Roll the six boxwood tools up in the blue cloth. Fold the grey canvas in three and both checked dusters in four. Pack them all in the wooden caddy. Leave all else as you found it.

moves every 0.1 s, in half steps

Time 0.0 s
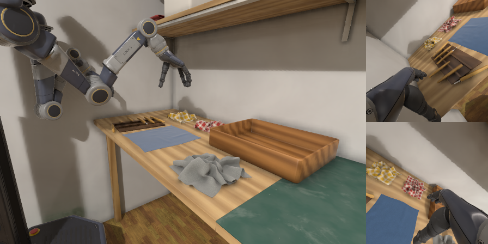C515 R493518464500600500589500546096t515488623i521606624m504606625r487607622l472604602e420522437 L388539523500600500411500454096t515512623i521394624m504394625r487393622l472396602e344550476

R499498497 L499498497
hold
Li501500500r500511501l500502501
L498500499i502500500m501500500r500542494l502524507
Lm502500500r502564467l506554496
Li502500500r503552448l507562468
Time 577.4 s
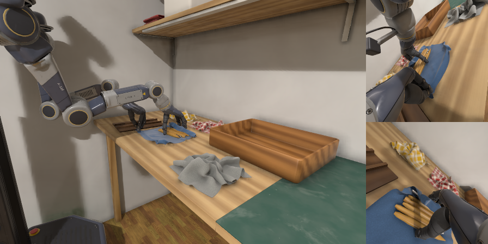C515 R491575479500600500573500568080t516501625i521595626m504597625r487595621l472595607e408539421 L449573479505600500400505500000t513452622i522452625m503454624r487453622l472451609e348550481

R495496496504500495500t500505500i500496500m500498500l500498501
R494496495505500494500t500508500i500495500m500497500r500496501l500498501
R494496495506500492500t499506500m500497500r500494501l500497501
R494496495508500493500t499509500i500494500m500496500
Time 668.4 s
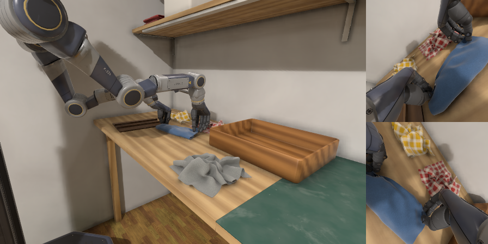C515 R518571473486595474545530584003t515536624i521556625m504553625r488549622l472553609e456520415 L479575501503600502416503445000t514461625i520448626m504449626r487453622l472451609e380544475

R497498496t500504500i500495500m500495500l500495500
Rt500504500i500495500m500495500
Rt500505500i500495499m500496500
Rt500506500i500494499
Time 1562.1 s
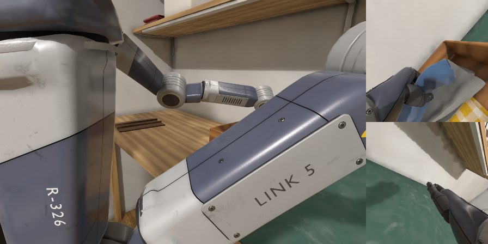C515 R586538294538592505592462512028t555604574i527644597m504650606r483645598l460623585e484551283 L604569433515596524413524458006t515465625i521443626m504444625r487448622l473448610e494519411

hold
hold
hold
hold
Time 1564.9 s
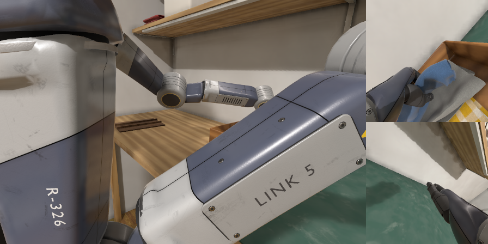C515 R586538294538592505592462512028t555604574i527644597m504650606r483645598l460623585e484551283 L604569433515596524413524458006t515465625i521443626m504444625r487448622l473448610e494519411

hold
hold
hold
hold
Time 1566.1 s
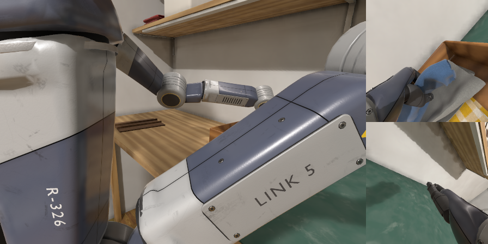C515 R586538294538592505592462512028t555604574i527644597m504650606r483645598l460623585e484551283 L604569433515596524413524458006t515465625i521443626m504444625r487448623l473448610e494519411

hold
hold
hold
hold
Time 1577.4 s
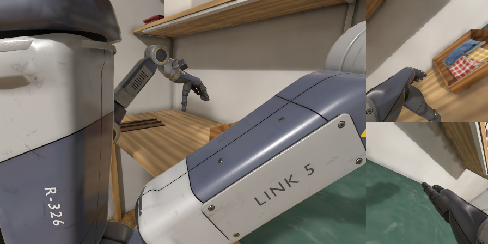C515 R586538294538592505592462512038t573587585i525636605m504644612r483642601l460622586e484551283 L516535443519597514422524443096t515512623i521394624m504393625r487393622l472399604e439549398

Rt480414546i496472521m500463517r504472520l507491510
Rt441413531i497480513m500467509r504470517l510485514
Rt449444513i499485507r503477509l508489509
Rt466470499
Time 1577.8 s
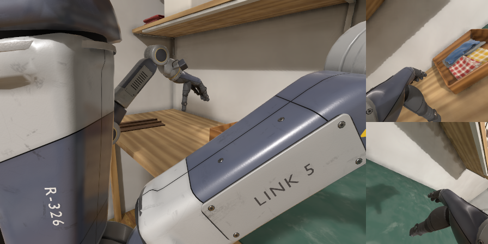C515 R586538294538592505592462512096t524495625i521608623m504608625r487609621l470608600e484551283 L516535443519597514422524443096t515512623i521394624m504393625r487393622l472399604e439549398

Rt488489497l502496503
Rt493495498r500499500
hold
hold
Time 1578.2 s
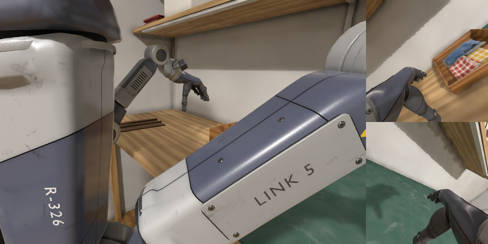C515 R586538294538592505592462512096t516488623i521606624m504607625r488607621l472605602e484551283 L516535443519597514422524443096t515512623i521394624m504393625r487393622l472399604e439549398

hold
hold
hold
hold
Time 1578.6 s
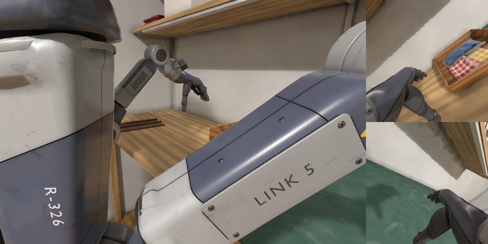C515 R586538294538592505592462512096t515488623i521606624m504607625r488607621l472605602e484551283 L516535443519597514422524443096t515512623i521394624m504393625r487393622l472399604e439549398

hold
hold
hold
hold
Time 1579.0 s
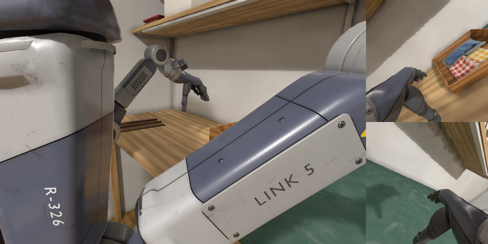C515 R586538294538592505592462512096t515488623i521606624m504607625r488607621l472605602e484551283 L516535443519597514422524443096t515512623i521394624m504393625r487393622l472399604e439549398

done
